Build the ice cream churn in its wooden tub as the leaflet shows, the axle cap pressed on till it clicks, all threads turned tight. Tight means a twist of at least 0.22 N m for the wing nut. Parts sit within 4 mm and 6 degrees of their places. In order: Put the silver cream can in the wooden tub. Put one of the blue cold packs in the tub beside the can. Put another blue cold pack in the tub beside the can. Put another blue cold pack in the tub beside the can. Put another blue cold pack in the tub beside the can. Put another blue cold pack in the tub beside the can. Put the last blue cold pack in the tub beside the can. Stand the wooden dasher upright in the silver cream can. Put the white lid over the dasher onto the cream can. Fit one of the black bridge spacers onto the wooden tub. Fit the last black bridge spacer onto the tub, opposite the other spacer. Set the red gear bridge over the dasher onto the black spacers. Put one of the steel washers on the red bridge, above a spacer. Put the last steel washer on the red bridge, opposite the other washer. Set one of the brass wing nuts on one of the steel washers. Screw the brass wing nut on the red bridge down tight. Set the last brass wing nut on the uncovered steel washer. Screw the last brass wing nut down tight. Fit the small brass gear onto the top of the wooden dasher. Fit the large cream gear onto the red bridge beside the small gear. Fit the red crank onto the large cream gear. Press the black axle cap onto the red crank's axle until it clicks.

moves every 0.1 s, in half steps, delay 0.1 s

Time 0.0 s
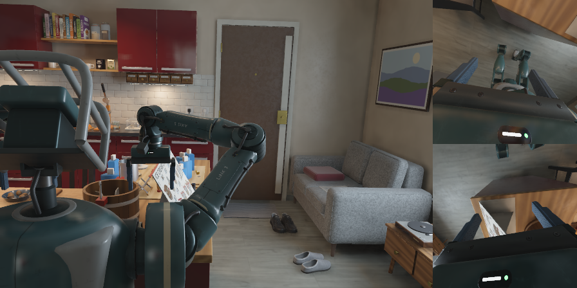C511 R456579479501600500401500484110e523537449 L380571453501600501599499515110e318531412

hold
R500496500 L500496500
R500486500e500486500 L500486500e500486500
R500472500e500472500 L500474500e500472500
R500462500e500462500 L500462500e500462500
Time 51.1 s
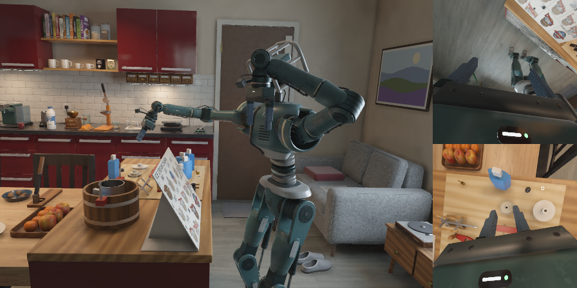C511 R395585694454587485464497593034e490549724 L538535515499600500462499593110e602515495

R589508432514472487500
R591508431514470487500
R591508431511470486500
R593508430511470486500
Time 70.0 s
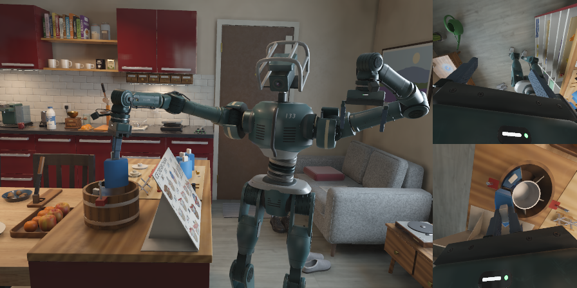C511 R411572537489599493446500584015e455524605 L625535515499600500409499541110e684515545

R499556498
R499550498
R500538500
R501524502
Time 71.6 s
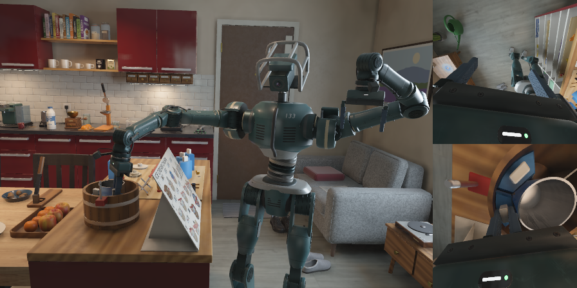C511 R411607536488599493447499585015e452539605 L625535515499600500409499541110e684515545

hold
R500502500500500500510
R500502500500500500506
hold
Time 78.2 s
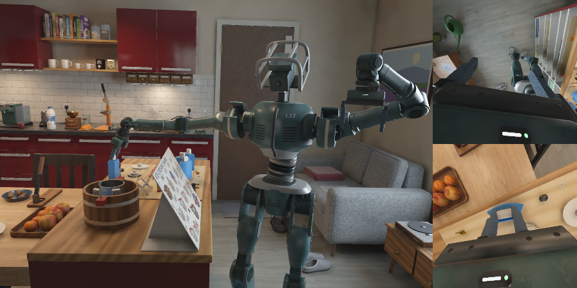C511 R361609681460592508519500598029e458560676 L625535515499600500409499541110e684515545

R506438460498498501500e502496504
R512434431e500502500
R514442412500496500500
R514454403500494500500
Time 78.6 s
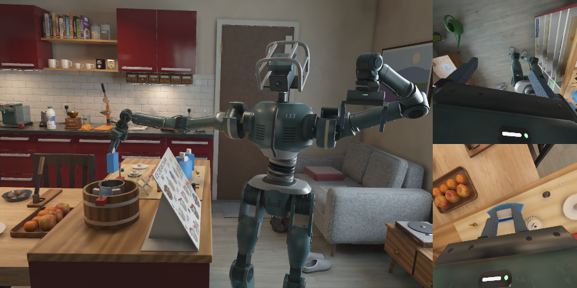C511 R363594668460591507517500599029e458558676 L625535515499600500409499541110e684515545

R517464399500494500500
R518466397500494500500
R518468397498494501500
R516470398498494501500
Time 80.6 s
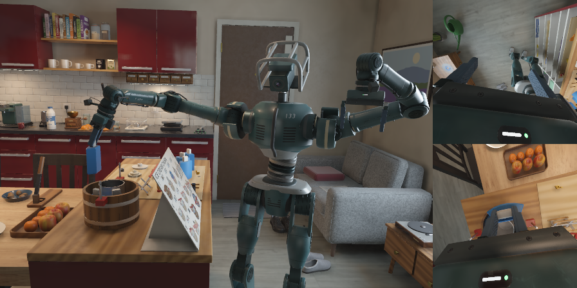C511 R380564560460591499498500600029e450525619 L625535515499600500409499541110e684515545

R506520457
R503520483
hold
R500502500
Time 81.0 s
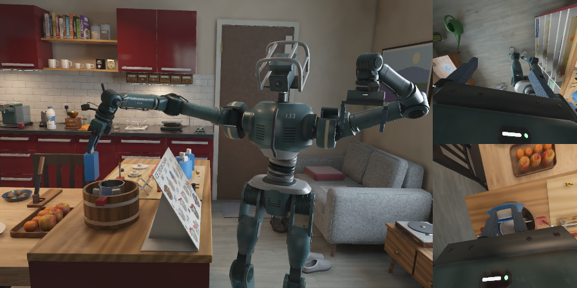C511 R382568552460592499496500600029e453527608 L624535515499600500409499541110e684515545

R500498500
hold
hold
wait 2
R503518501
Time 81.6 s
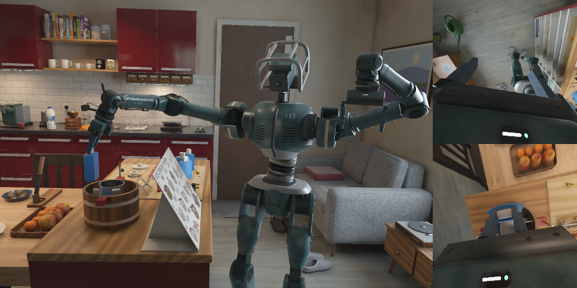C511 R382569552460591499496500600029e453527608 L624535515499600500409499541110e684515545

R503540501501500502500
R503554501
R504556500e494512505
R503550501502500499500e496512502
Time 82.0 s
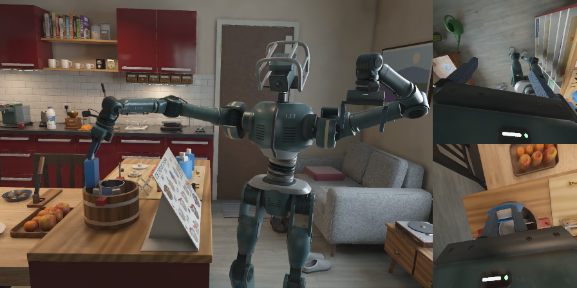C511 R382576552459591499497500600029e452529611 L624535515499600500409499541110e684515545

R502536499
R502524499
R502518499
R500518500
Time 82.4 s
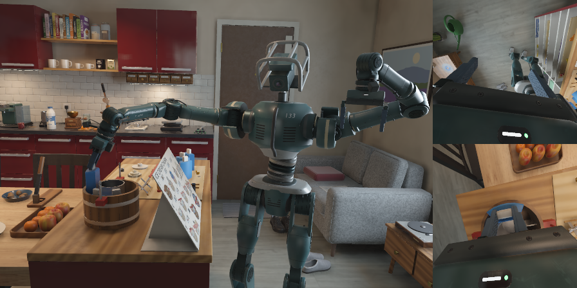C511 R382585552459591500497499600029e451532611 L624535515499600500409499541110e684515545

R501524502
R501534502
R500546500
R500552500
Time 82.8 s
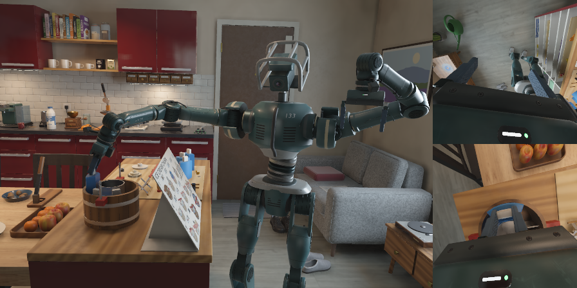C511 R382591552459591500497499600029e451534611 L625535515499600500409499541110e684515545

R502552499
R502544499
R502536499
R500524500
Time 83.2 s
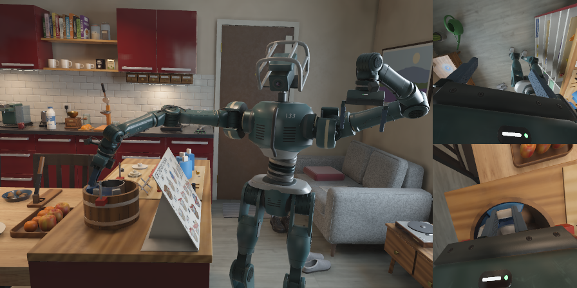C511 R382602552459591500497499600029e450539610 L624535515499600500409499541110e684515545

R500512500
R502504499
R502500499
hold
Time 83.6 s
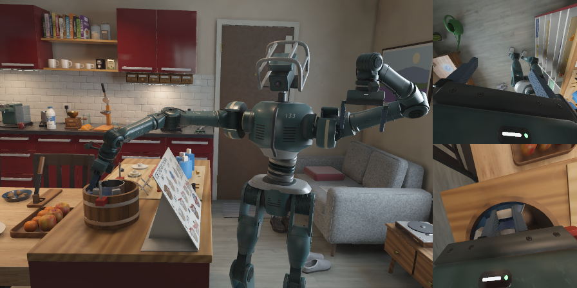C511 R382606552459591500497499600029e450541609 L625535515499600500409499541110e684515545

hold
R500502500500500500510
R500502500500500500508
hold
hold
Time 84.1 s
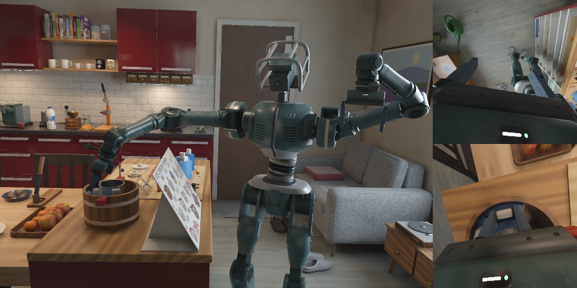C511 R382606552459591500497499600037e450541609 L625535515499600500409499541110e684515545

hold
hold
R500482500
R500460500
R501438502
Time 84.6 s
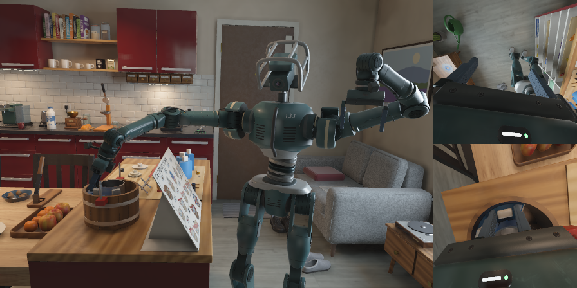C511 R382604551459591500497499600037e450541610 L624535515499600500409499541110e684515545

R499428503
R498432501
R500444500
R500460500
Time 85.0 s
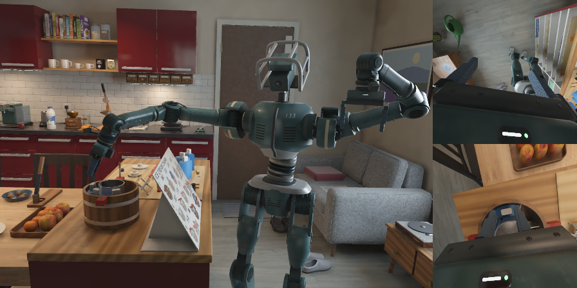C511 R382588552459591499497499600037e451534611 L625535515499600500409499541110e684515545

R500476500
R500490500
hold
hold
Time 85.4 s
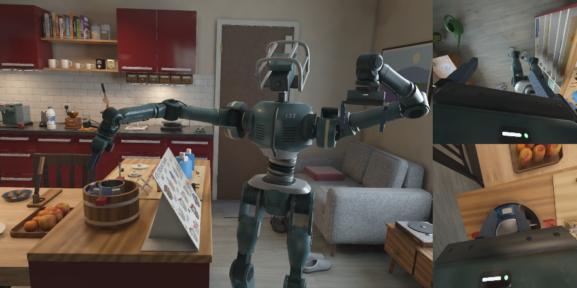C511 R382585552459591500497499600037e451532611 L625535515499600500409499541110e684515545

hold
B500502500
B499509500
B498517500
B497521500
B497519500
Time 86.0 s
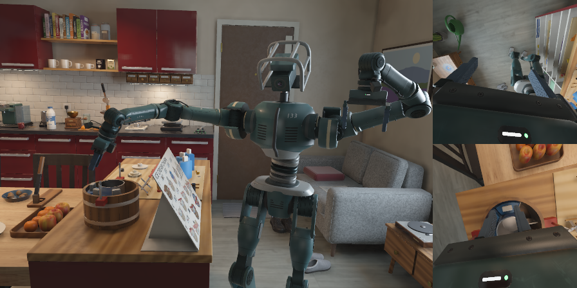C511 R385585551459591500497499600037e454533610 L627535514499600499409500541110e688515544

B498512500
B500504497
B502500487
B503500472
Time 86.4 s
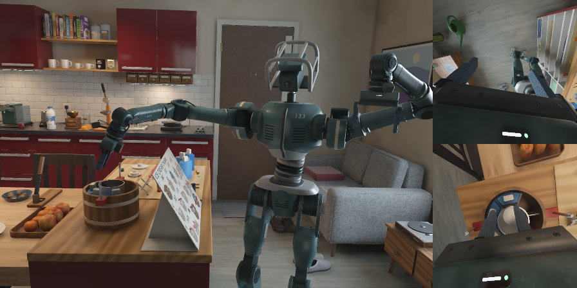C511 R391585549459591500497499600037e460532609 L634535512499600500409499541110e693515542

B503501457
B504502445
B505502436
B506502431
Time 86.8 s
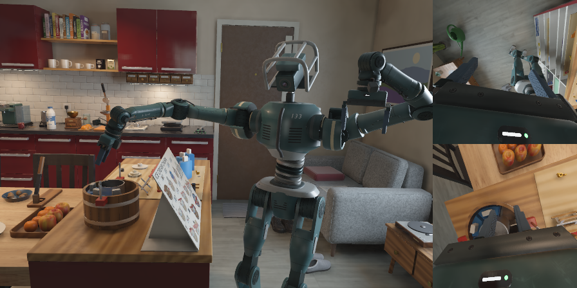C511 R382585577459591506511499599037e459532629 L617535506499600500416499554110e678515524

B506502429
B506502431
B505502438
B504502447
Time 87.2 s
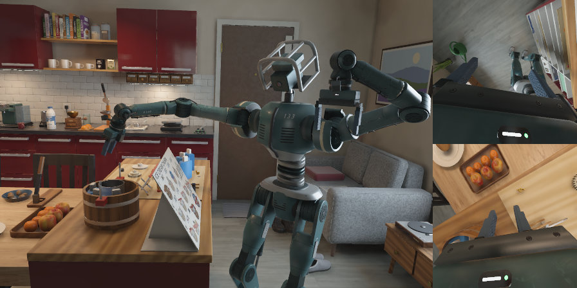C511 R377585614461591513530499595037e462532648 L594535500499600500427499569110e661515509

B503502460
B502501474
B502500489
B508498499
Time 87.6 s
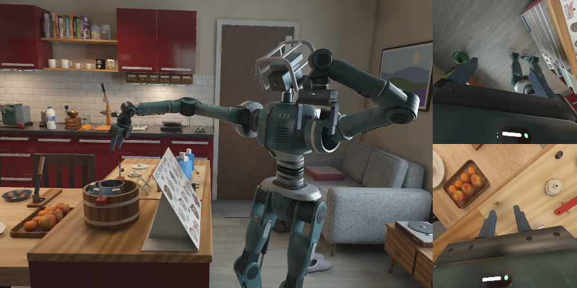C511 R378585641463591518542499591037e466532663 L578535499499600500437499578110e645515498

B517496502
B521495501
B515497500
hold
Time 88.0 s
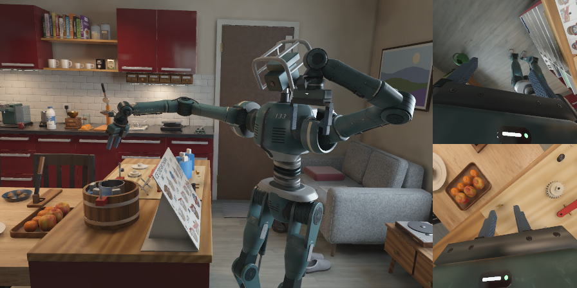C511 R373585637463591518542499591037e461532660 L573535496499600500437499578110e640515496

hold
hold
hold
hold
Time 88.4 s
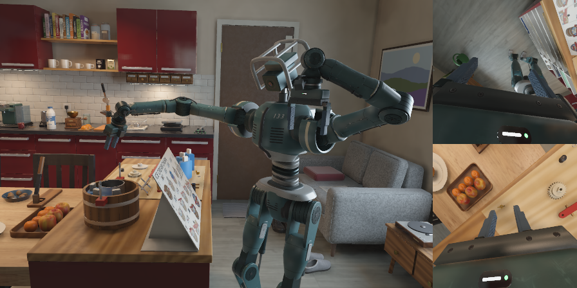C511 R372584637463591518542499591037e460532659 L573535496499600500437499578110e639515495

hold
hold
hold
hold
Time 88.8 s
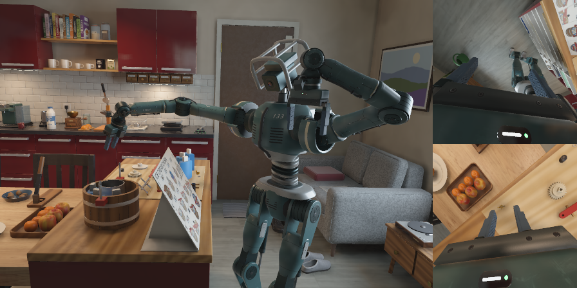C511 R372585637463591518542499591037e460532659 L572535495499600500437499578110e639515495

R519502511499502498510
R541502523496504497500
R566504537496506495500
R582506543495508494500
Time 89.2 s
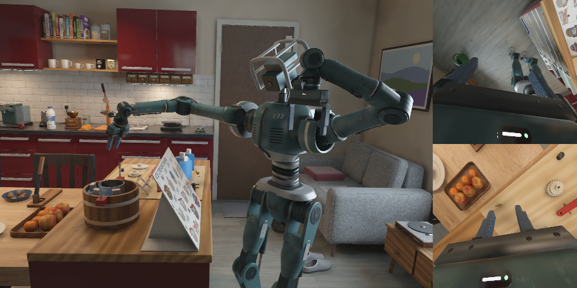C511 R378585640465592517544500590047e463531671 L572535495499600500437499578110e639515495

R589508549494510492500
R592508550494510492500
R592508550494510492500
R592506550494510492500
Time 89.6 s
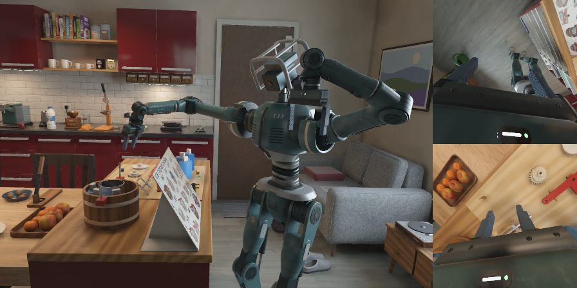C511 R395586649469594516549501587047e470534688 L572535495499600500437499578110e639515495

R592506550494510492500
R592506550496510491500
R592506550496510491500
R592506550496510491500
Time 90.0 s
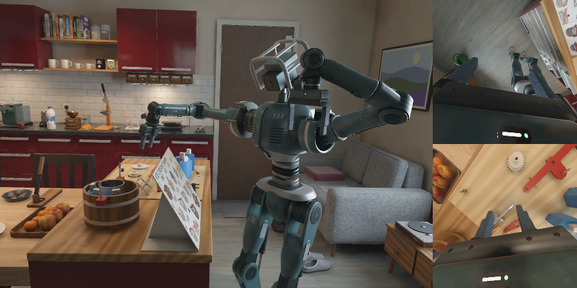C511 R415588660475596514555502583047e481543704 L572535495499600500437499578110e639515495

R593508552496510491500e565560545
R593508552496510491500e569564538
R591510548496508491500e575546538
R592510550496510491500e581524537
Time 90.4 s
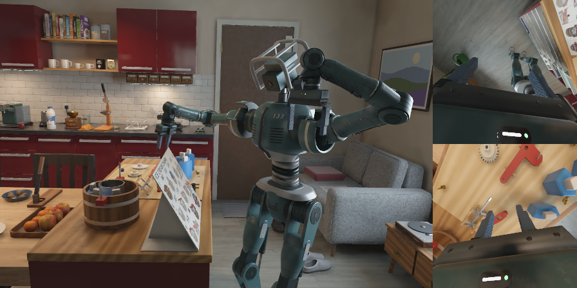C511 R437589672481598511562503579047e501558717 L572535495499600500437499578110e639515495

R592516550498510490500e588506536
R586522548498510490500e593492534
R570530540497508493500e585478526
R554536530497506495500e574472521
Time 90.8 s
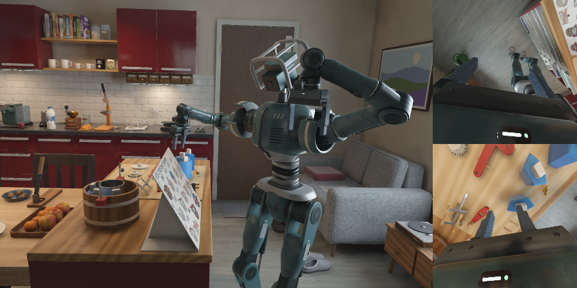C511 R456593682488599510567501574047e520557724 L572535495499600500437499578110e639515495

R531532519e542478509
R512524507e517482503
R504514503
hold
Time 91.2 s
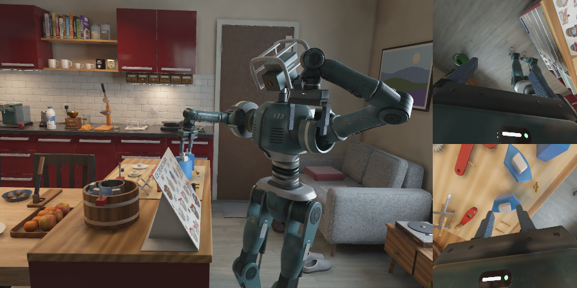C511 R462599685489599510569500573047e526554725 L572535495499600500437499578110e639515495

hold
hold
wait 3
R499514498499500498500
R496530497
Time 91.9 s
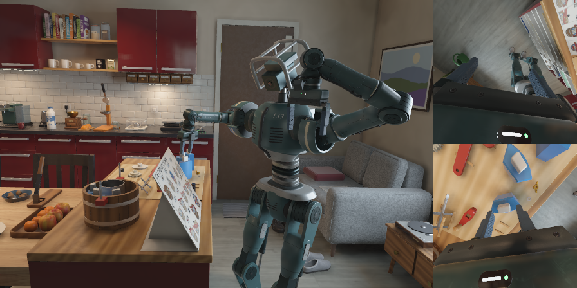C511 R462599685490599510569500573047e527554725 L572535495499600500437499578110e639515495

R496536497
R499534498
R500526500
R500518500
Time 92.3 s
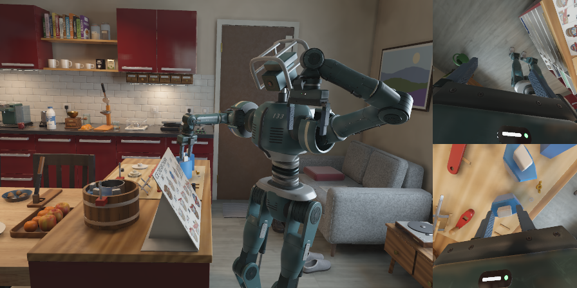C511 R462607685490599509569500573047e526553725 L572535495499600500437499578110e639515495

R499510498
hold
hold
R501498502500500500468
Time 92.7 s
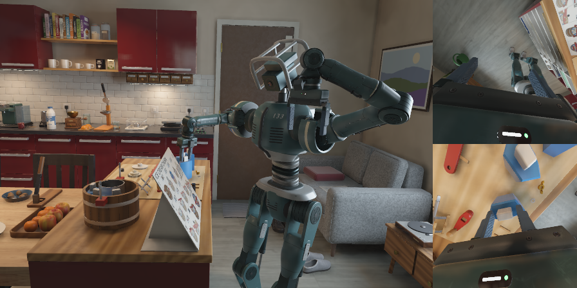C511 R462609684490599509569500573047e526553725 L572535495499600500437499578110e639515495

hold
R500500500
hold
hold
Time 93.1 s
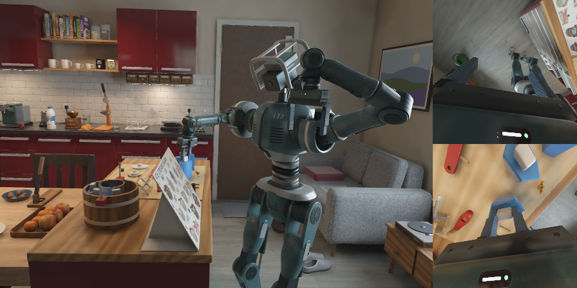C511 R462609685490599509569500573030e526553725 L572535495499600500437499578110e639515495

hold
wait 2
R498476496e495504498
R496452486500498500500e488504499
R487438458500492500500e457500494
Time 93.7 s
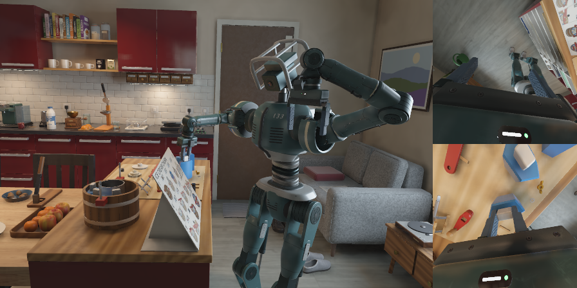C511 R461606684491599509569500573029e525553725 L572535495499600500437499578110e639515495

R479434431500488500500
R471444410500484500500
R467456401500484500500
R466466399499484498500
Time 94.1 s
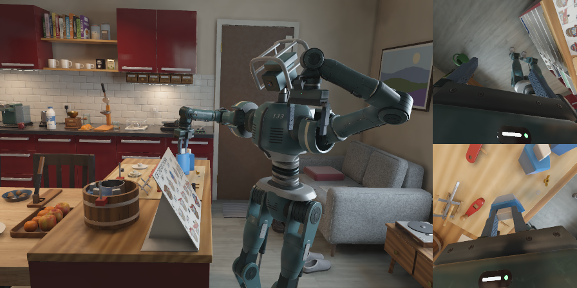C511 R457594671490599509562499578029e511551722 L572535495499600500437499578110e639515495

R468468398498482501500
R469470395498482501500
R470470397500482500500
R468470398500482500500
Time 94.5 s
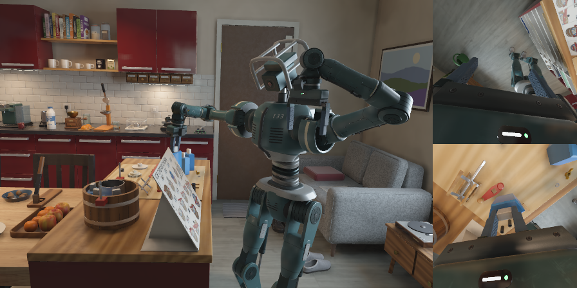C511 R449586646490599507550499586029e484544707 L572535495499600500437499578110e639515495

R468472398498482501500
R467470396498482501500e436468415
R468470398500482500500e442466410
R465468397499482503500
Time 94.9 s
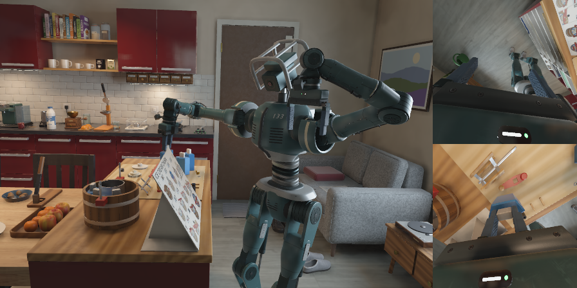C511 R442580624489599505538499593029e469538688 L572535495499600500437499578110e639515495

R467472396498482501500
R468470398498482501500
R468470398499482503500
R468470398499482503500
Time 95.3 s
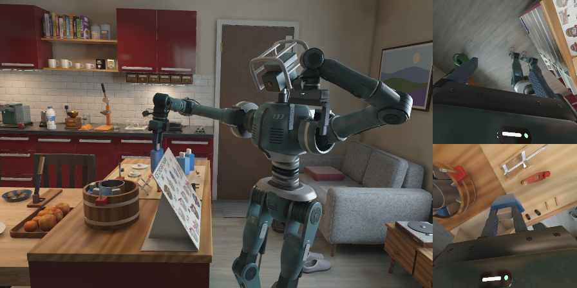C511 R435575604489599504527500596029e463534672 L572535495499600500437499578110e639515495

R468470398500482500500
R466472399501482502500
R466472399499482503500
R465474397499482503500
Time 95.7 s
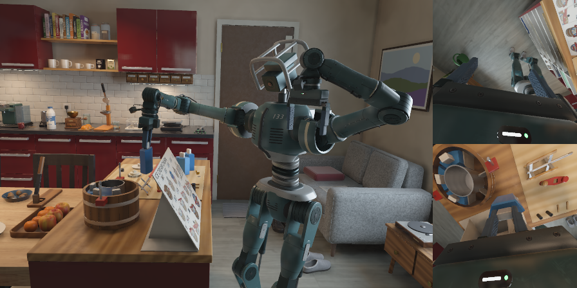C511 R428569581488599503513499599029e460530649 L572535495499600500437499578110e639515495

R464482400499482503500
R469498411499484503500
R474512426499488503500
R482522457499492503500
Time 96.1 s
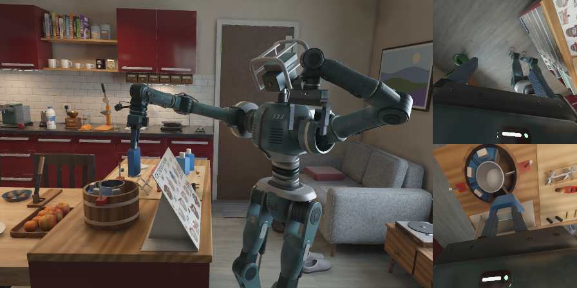C511 R421565560488599500500500600029e465528623 L572535495499600500437499578110e639515495

R491522485
R496514500
R498504501
hold
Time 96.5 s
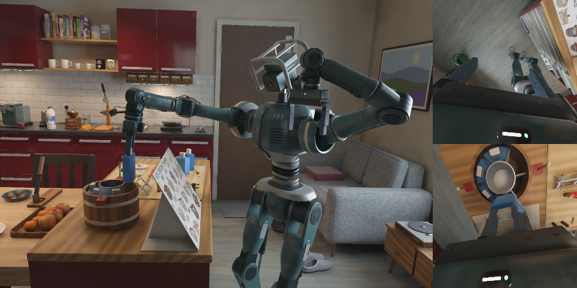C511 R419570554487599499497500600029e468530615 L572535496499600500437499578110e639515495

hold
hold
hold
hold
R502518499
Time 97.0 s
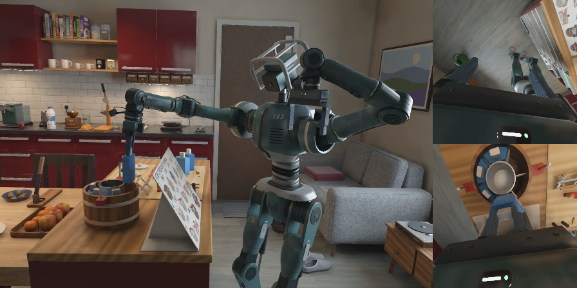C511 R419570554487599499497500600029e468530615 L572535495499600500437499578110e639515495

R503538496
R501552497
R501554497
R502546499
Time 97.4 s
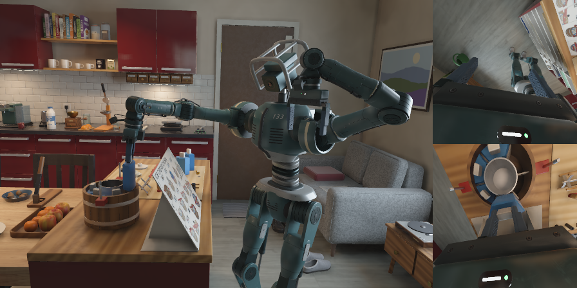C511 R419580553487599499497500600029e466535616 L572535495499600500437499578110e639515495

R502534499499500498500
R501522502
R500516500500500500500
R500518500
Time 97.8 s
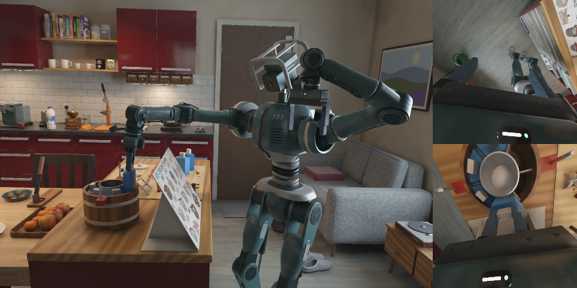C511 R419586553488599499497501600029e465537617 L572535495499600500437499578110e639515495

R502526499
R501536502
R501546502
R501550502
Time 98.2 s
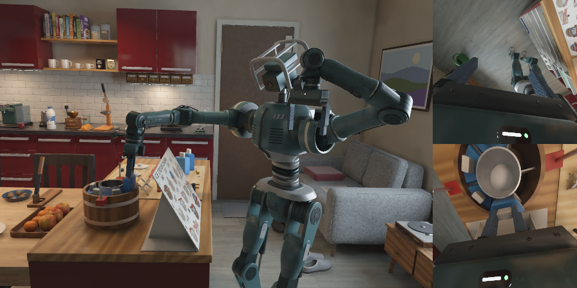C511 R419594553487599499497500600029e465542618 L572535495499600500437499578110e639515495

R502550499
R502544499
R500536500
R500524500
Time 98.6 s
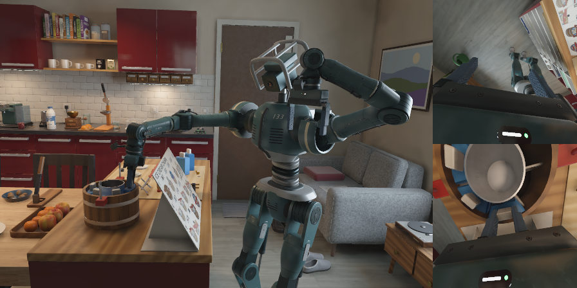C511 R419604553487599499497500600029e465546618 L572535495499600500437499578110e639515495

R500512500
hold
hold
hold
R500500500500500500510
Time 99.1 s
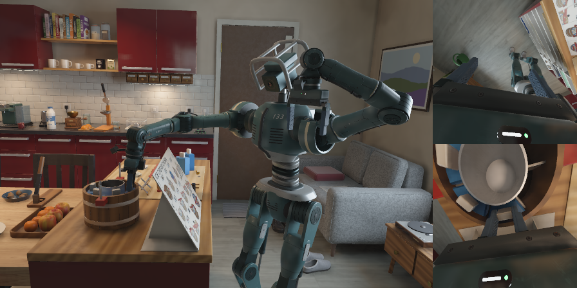C511 R419606553487599499497500600029e465548617 L572535495499600500437499578110e639515495

R500500500500500500508
hold
hold
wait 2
R500478500
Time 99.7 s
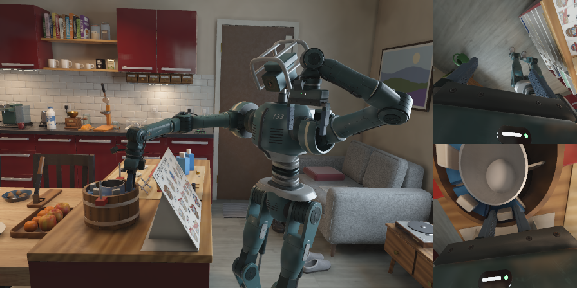C511 R419606553487599499497500600037e465548617 L572535495499600500437499578110e639515495

R501452506
R507436530501502502500
R514438558501504502497
R518454585502504504500e473468608
